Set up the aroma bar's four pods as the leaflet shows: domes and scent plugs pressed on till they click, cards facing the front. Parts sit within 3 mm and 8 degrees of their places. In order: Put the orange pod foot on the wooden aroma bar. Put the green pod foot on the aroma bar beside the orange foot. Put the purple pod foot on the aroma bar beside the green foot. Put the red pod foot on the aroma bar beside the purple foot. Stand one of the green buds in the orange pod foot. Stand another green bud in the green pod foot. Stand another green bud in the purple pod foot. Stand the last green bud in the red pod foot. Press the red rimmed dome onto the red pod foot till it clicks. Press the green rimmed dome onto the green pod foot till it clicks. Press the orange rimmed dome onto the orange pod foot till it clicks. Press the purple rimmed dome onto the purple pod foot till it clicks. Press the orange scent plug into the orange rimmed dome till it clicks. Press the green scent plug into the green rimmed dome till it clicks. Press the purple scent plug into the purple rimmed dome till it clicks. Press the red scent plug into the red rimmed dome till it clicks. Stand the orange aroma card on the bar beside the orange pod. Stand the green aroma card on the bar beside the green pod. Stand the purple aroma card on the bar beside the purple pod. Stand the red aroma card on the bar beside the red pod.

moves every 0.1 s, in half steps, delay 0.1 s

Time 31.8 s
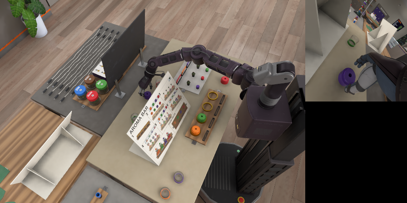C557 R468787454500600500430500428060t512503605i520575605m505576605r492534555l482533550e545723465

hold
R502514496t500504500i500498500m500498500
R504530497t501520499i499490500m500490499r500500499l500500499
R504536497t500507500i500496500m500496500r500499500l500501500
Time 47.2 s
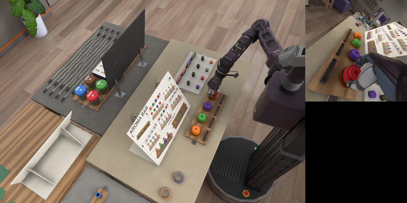C557 R571786446500600500430500428043t513513605i520569605m506569605r491536547l481535543e634719502

R501512498
R500514500
R500514500
R501512498
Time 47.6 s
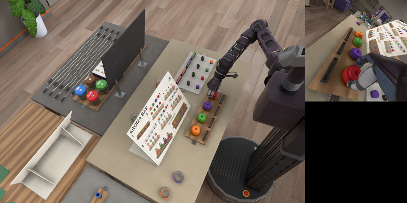C557 R571788446503600500430502428043t513513605i520569605m506569605r491536547l481535543e632719502

R500508496
hold
R501500498
hold
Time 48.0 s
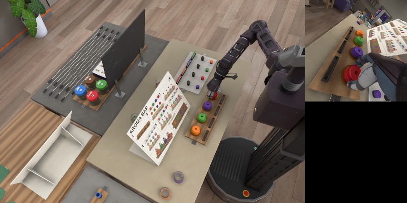C557 R571790446503600500430502428043t513513605i520569605m506569605r491536547l481535543e632720502

Rt502518496
Rt501509499i499496500m500495499
R499500497t499500500i500499500m500499500
Rt500498500i500502500m500502500
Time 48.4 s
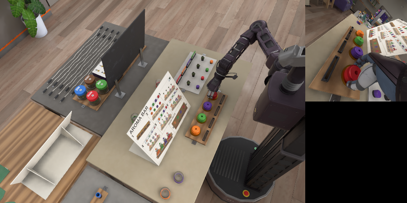C557 R571790446503600500430502428045t513512605i520569605m506569605r491536547l481535543e632720502

Rt500496500i500504500m500504500
Rt500496500i500505500m500505500
Rt500497500i500503500m500503500
Rt500497500i500500499m500499500r500499503l500499503
Ri500499500m500499500l500499502
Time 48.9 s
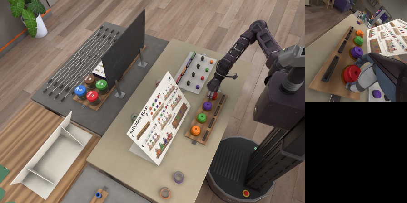C557 R571790446503600500430502428054t513508605i520574605m506574605r491536547l481535543e632720502

R501486498r500498506l501498505
R501464498l500499502
R485448508t500504500i500495500m500495500r500499505l501499505
R460444528
